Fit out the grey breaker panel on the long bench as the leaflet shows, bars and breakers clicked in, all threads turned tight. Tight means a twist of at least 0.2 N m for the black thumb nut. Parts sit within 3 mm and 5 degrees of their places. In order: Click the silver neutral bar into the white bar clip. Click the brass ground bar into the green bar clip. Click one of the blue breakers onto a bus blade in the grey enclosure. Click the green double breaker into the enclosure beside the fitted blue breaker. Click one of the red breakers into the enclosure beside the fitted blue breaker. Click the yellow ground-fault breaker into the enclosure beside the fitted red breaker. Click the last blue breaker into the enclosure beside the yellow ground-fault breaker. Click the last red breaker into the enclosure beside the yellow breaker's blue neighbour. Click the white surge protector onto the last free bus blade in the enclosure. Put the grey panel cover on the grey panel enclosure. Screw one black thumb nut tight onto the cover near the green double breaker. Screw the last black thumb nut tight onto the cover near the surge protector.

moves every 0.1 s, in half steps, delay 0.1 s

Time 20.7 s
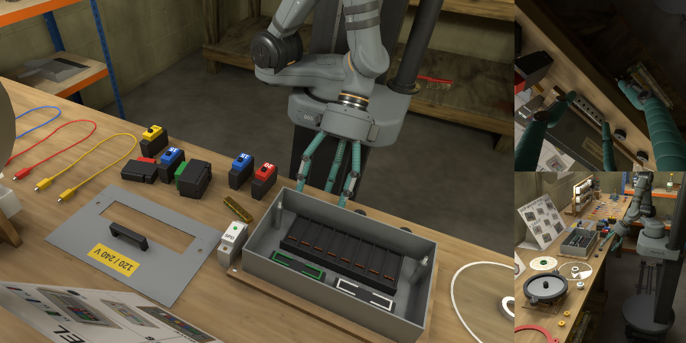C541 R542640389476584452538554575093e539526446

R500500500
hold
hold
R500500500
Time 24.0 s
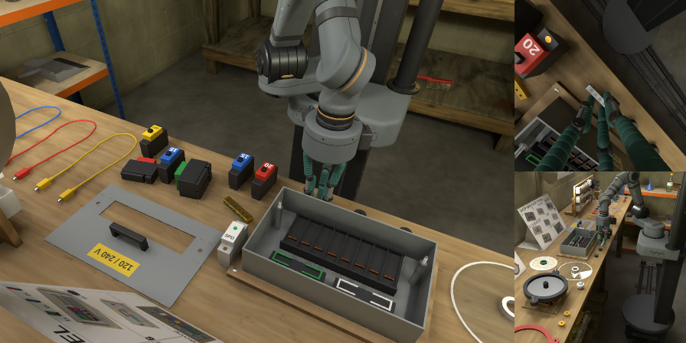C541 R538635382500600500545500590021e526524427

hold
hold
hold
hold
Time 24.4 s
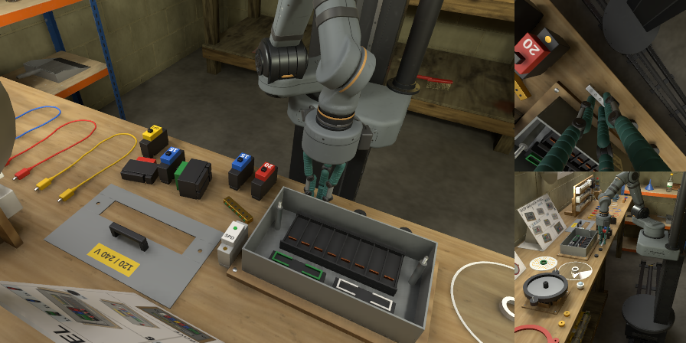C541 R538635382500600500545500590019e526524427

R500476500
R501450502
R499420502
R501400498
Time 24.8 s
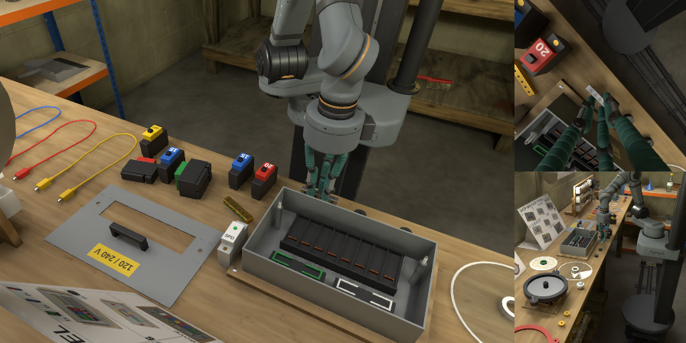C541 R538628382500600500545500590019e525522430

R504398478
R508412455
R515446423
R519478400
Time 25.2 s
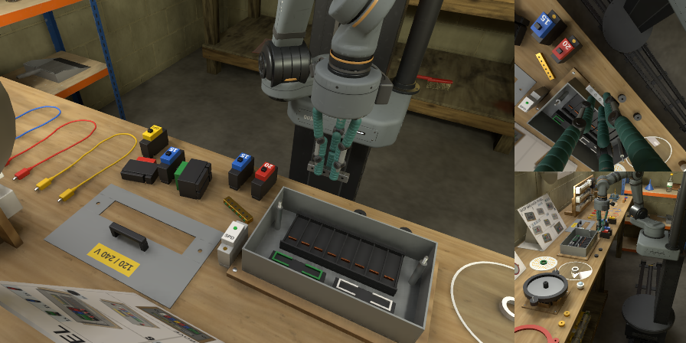C541 R539607376500600500545500590019e524520434

R523496388
R521500386
R521502386
R521502386
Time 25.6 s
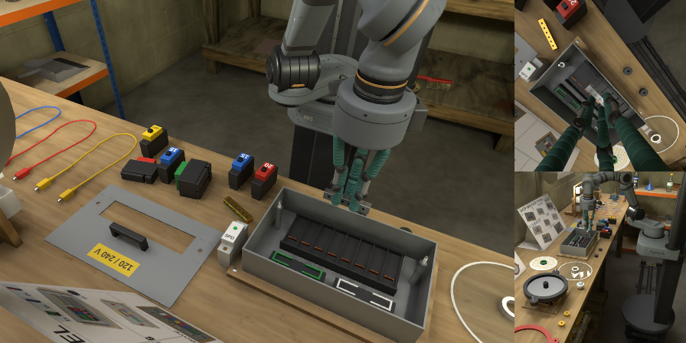C541 R544606352500600501544499590019e531525413

R521506386
R520514391
R515546415
R510576442
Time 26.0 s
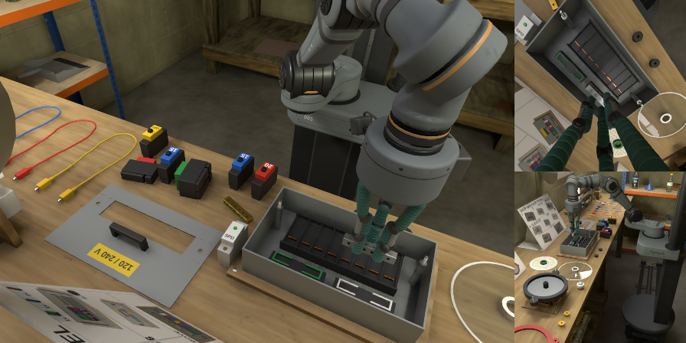C541 R548608329500600501544499590019e538536390

R504578472
R500562492e491522495
R498534499e489516501
R500512500
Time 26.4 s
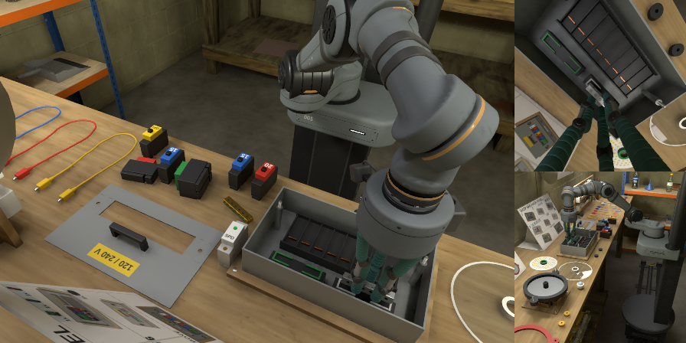C541 R549623324499600500544500590019e540543383

hold
hold
R499502502500502500500
R499504502
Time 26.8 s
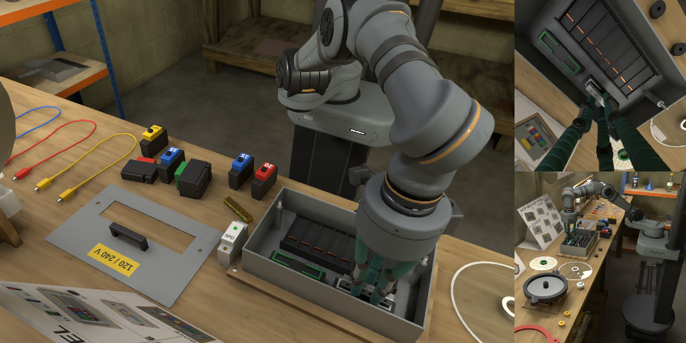C541 R549624324500600500545500590019e539544383

R499508502
R499510502
R500508500
R500506500
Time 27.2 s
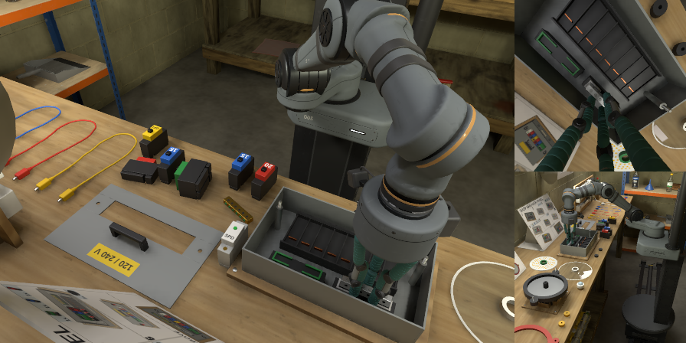C541 R549625325500600500545500589019e539545383

R500506500
R500508500
hold
hold
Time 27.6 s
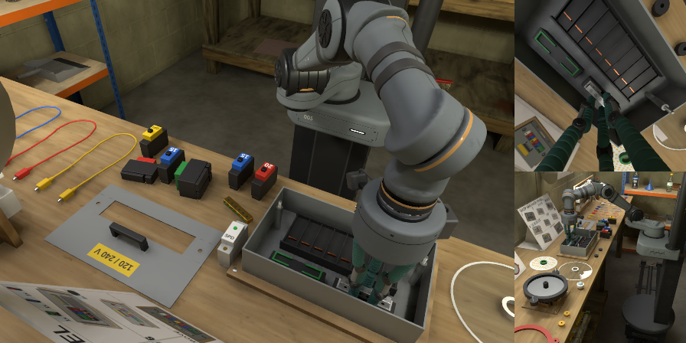C541 R549626325500600500545500589019e538545383

R500510500
R500516500
R500522500
R500528500
R500530500
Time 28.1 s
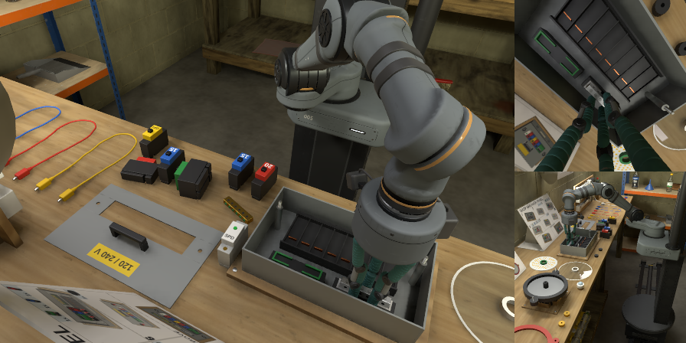C541 R549626325500600499545501589019e538545383

R500532500
hold
hold
R500522500
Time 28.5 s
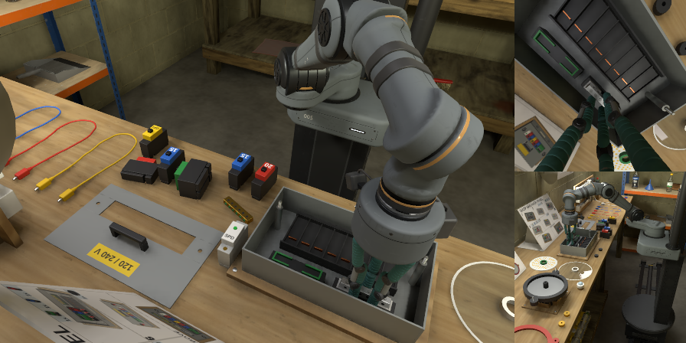C541 R549627325500600498545501589019e538545383

R500512500
R500504500
R500498500
R500496500502500501500
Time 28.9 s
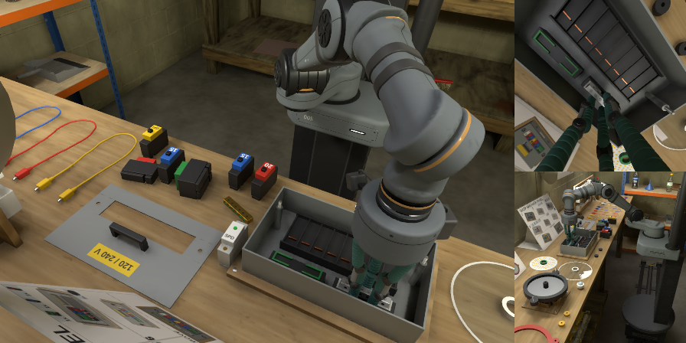C541 R549627325500600499545500589019e538545383

hold
hold
R500498500500500500514
hold
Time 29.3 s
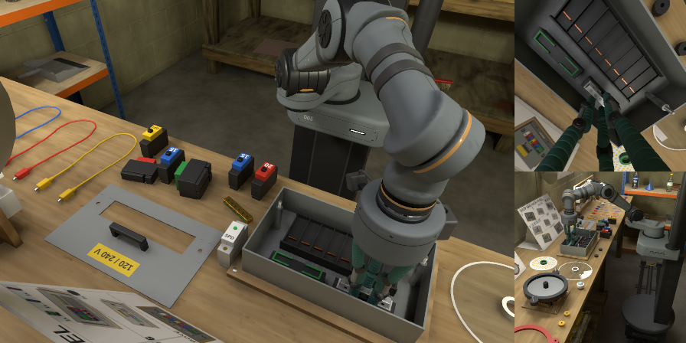C541 R549627325500600500545500589019e538545383

R500500500
hold
hold
hold
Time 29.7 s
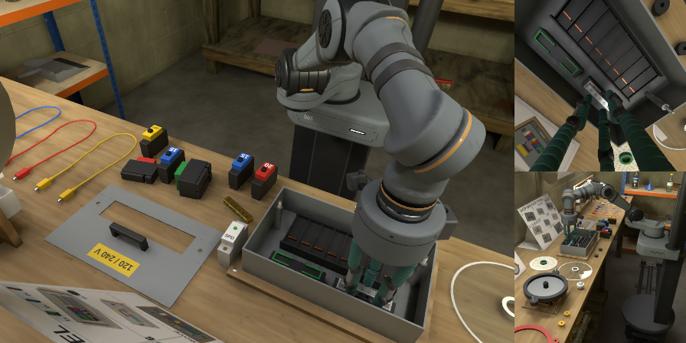C541 R549626324500600500545500589033e538545383

R499478502
R499452502500500500511
R494426507500504500500
R483414516500508500500
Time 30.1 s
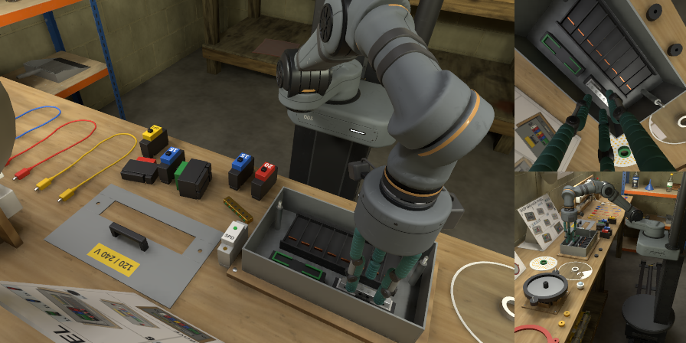C541 R549619325500600500546500589036e539543383

R460434539502512501500
R437462562502512501500
R424486574502512501500
R423496576500510500500
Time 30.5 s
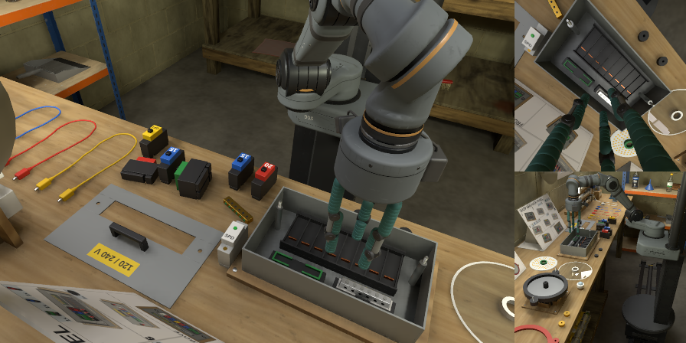C541 R539607334500600500553500585044e534535392

R425500575500510500500
R425500575502510501500
R423502576502512501500
R423502576502512499500
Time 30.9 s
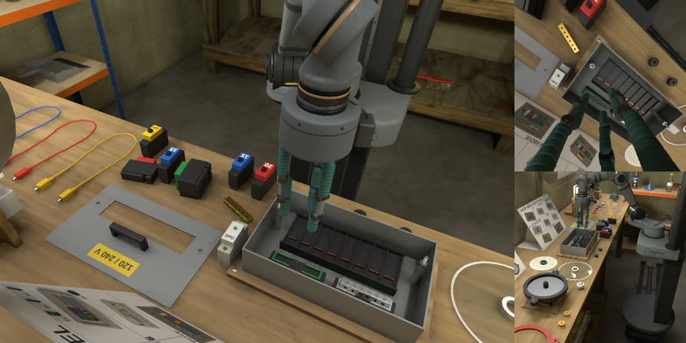C541 R522607351500600499559501581044e524528409

R423500576502510499500
R424500574502510501500
R426506573502512501500e467492561
R431520568502512501500e469496554
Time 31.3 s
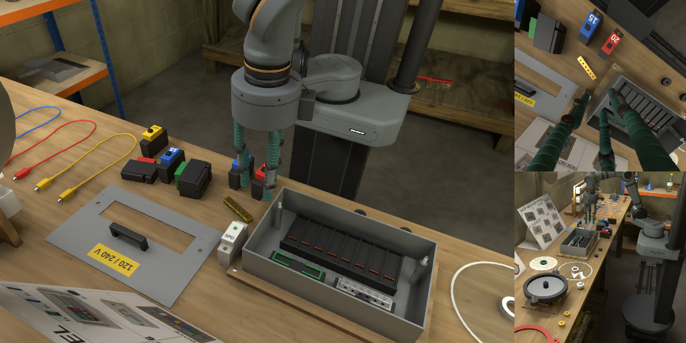C541 R506607367500600499566500575044e516523424

R447550550502510501500e475502530
R469578529502510501500
R489578511502510501500
R497558503499510502500
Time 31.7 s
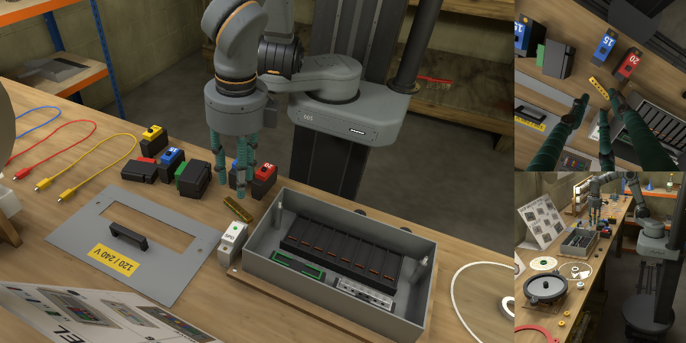C541 R496620376500600500571499570044e510524431

R500530500
R500510500500502500500
hold
hold
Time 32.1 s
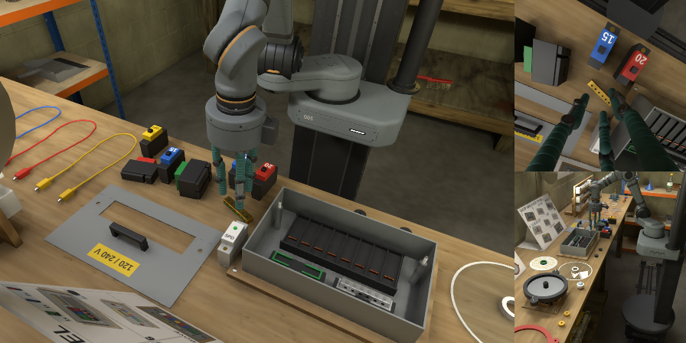C541 R496625377500600500574500567044e509525428

R499514498
R497528497
R499538498
R499536498
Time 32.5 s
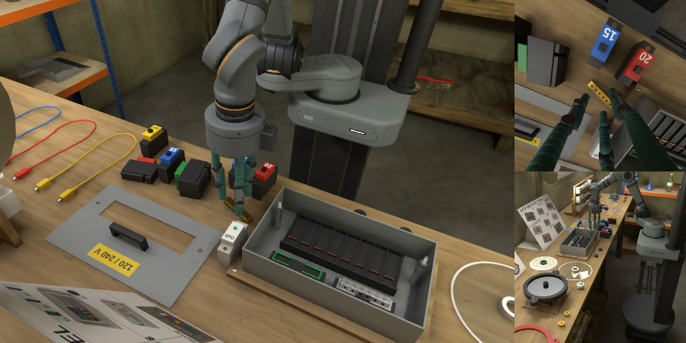C541 R495629376500600500574500567044e508526427

R500528500
R500522500
R500516500
R500510500
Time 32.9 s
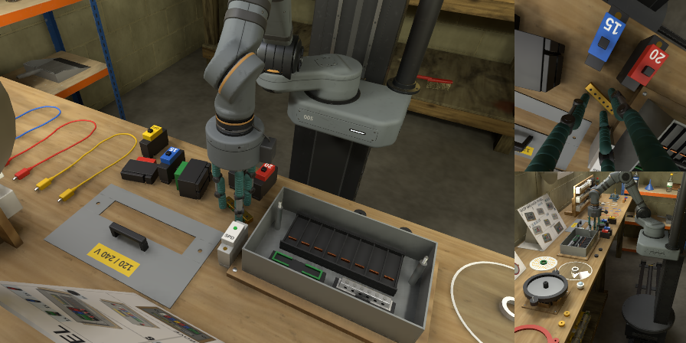C541 R495635376500600500574500567044e507528424

hold
hold
R500498500498500499470
hold
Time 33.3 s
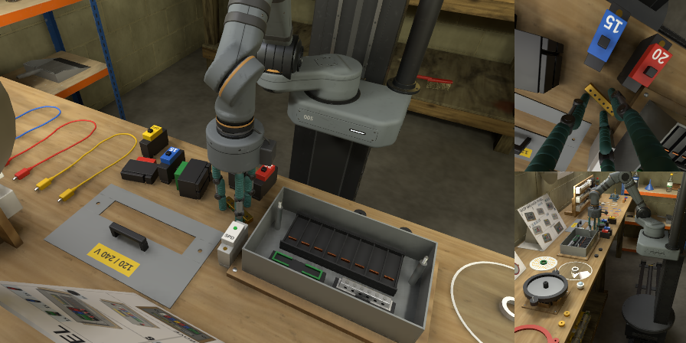C541 R495636376500600500574500567044e507528424

hold
hold
hold
hold
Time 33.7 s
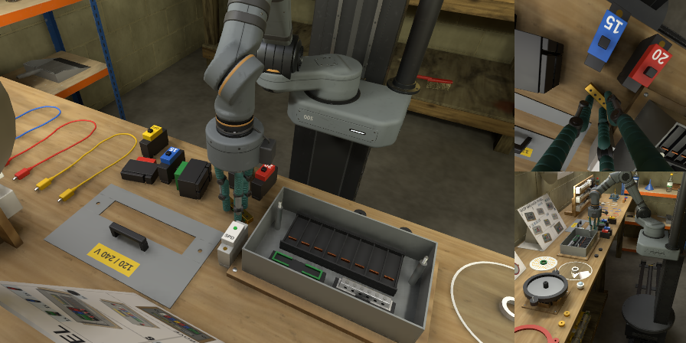C541 R495636376500600499574500567026e507528424

hold
hold
hold
hold
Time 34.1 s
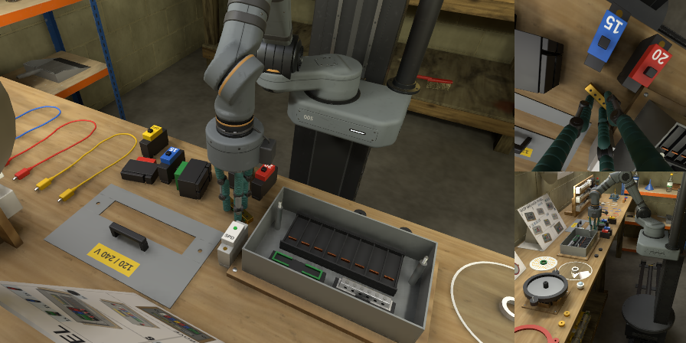C541 R495636376500600500574500567025e507528424

R500480500
R500454500
R499424502500492500500
R503406503502482501500
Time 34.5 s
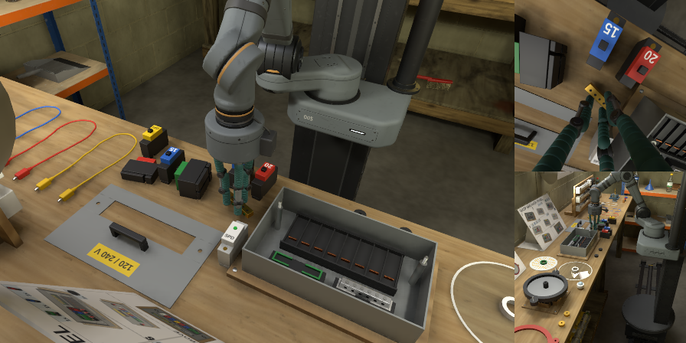C541 R495629376500600499574500568025e508527426

R523408508502476501500
R545422517502476501500
R571450528500476500500
R589480537500476500500
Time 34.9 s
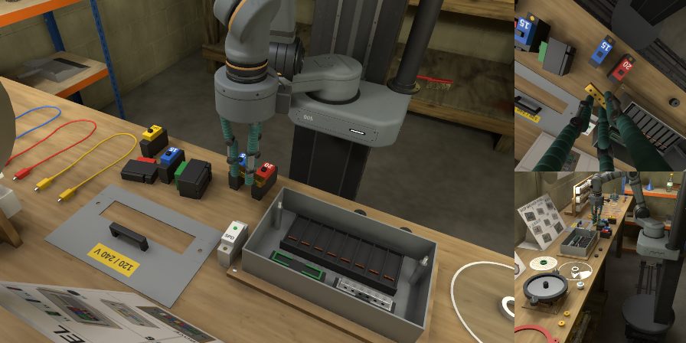C541 R502611378500600499561501579025e512522434

R597496541502476501500
R597502541502478499500
R593514538502478499500
R586530536502476499500
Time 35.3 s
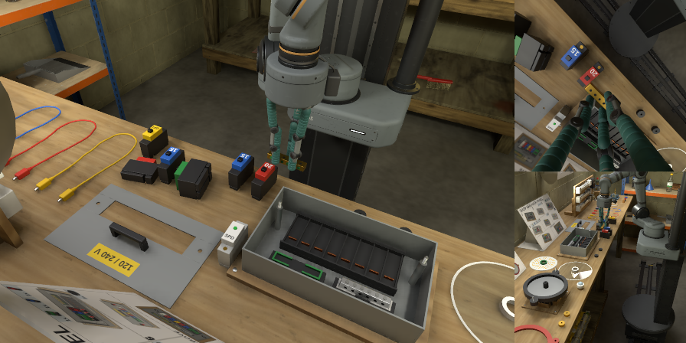C541 R522610387499600499547501588025e519519444

R560560525501476498500
R530586510501478496500
R512600503501488496500
R502596501501496498500
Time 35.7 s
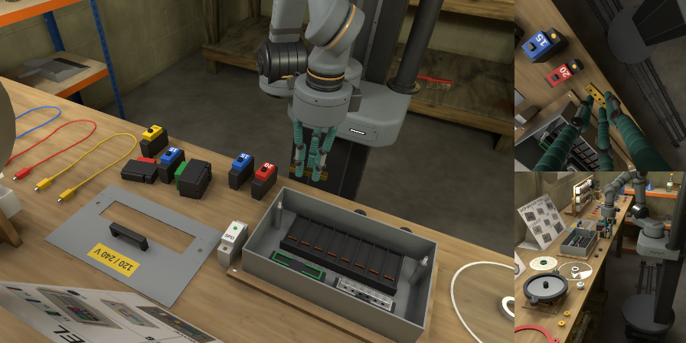C541 R533625391500600500531500595025e521519442

R500562500
R498526499498500499519e499512489
hold
hold
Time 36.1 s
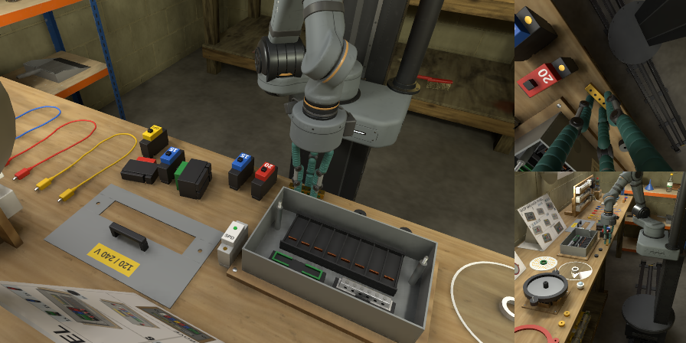C541 R533636391500600500531500595027e523521434

hold
hold
hold
R500500500
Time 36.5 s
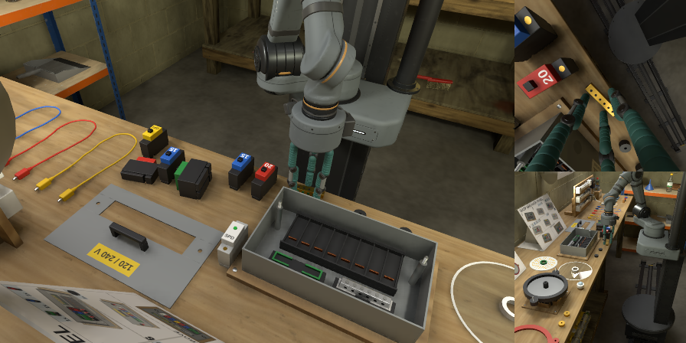C541 R533636392500600500531500595044e523522434

hold
hold
hold
R500488500
R500476500502500501512
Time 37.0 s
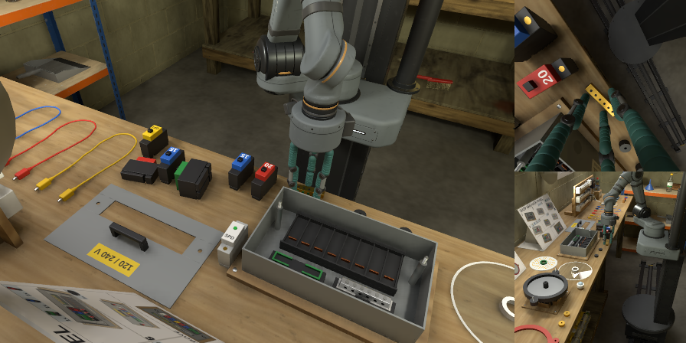C541 R533636392500600500531500595044e523522434

R498470499516500496500
R500472500529500491523
R501476496534500489500
R501478496537500487521
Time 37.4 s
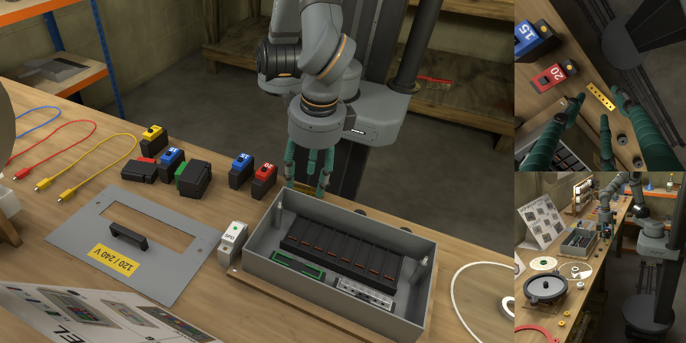C541 R533630391504599513531486594064e522522432

R499478498537500487500
R497480495536500489518
R498480493536500489500
R500480494536500489521
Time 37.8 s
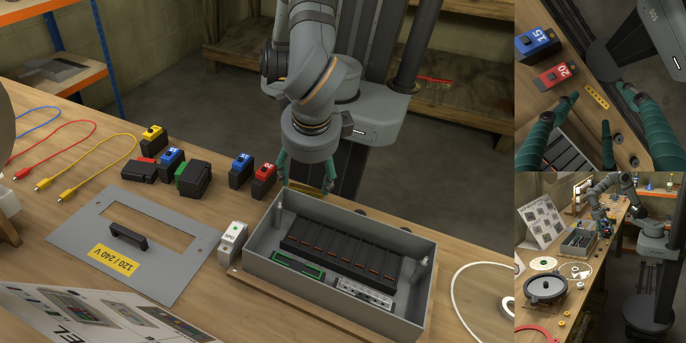C541 R532625390513591539528459587088e521527416

R501490496536500489500
R500500500534498489500
R499504502521498493500
R502502501507500498500
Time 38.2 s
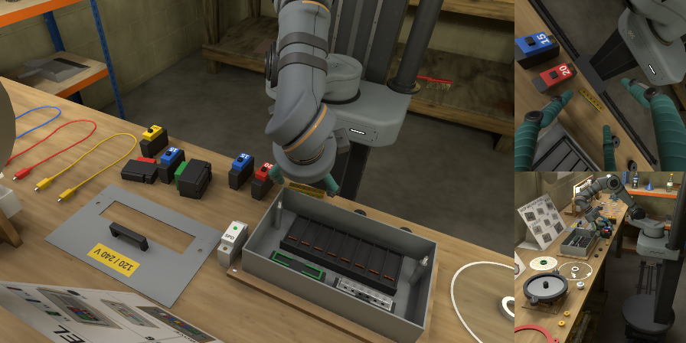C541 R532623390520577560523437574105e520535399

R501500502
hold
R499502502
R503512511
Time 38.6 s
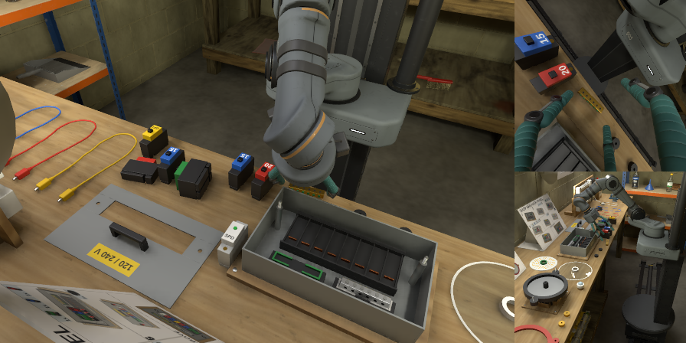C541 R533623390520577561523436573105e520537397

R505522520
R508526523
R507528521
R505524518
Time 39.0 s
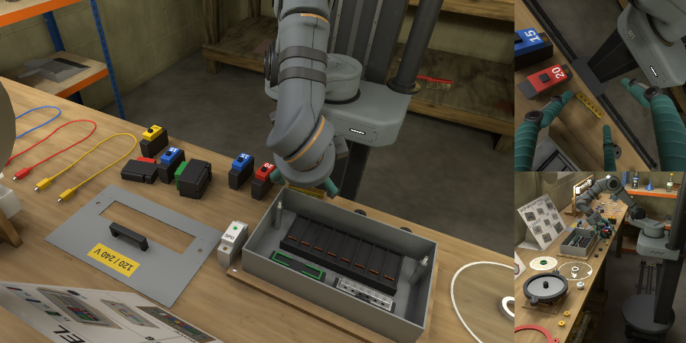C541 R534628394520577561524436573105e520537398

R505516514
R504510509
R503506505
R499504502
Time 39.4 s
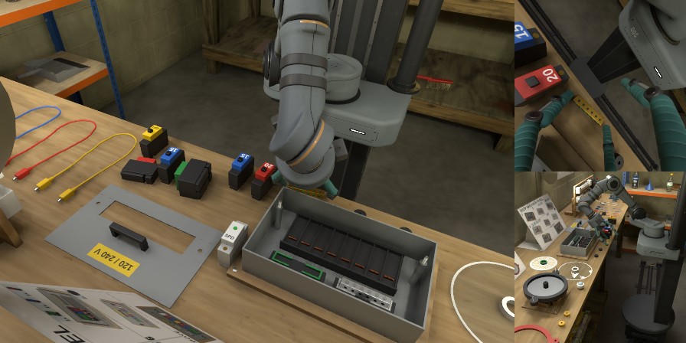C541 R535631397520577561524436573105e520537399

hold
R500500500
R500500500502500501485
hold
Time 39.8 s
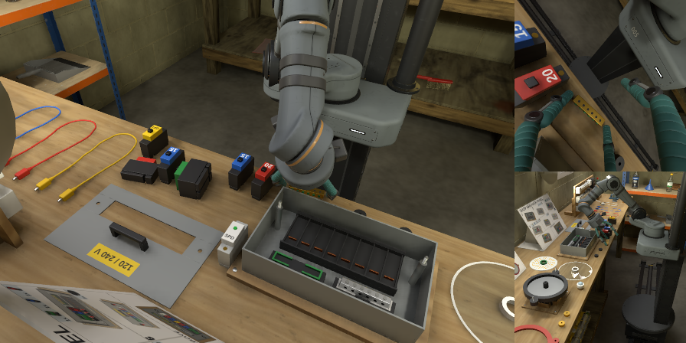C541 R535631397520577561524436573105e520537399

R500500500500500500500
hold
hold
hold
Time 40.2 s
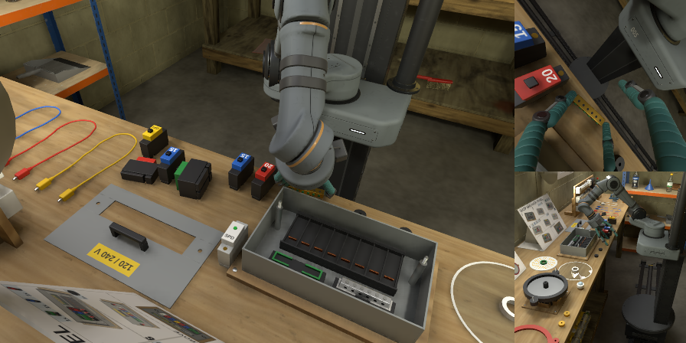C541 R535631397520577561524436573094e520537398

hold
R500500500500500500506
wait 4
R502484492
R505472489498500501500
R508480492486502506500
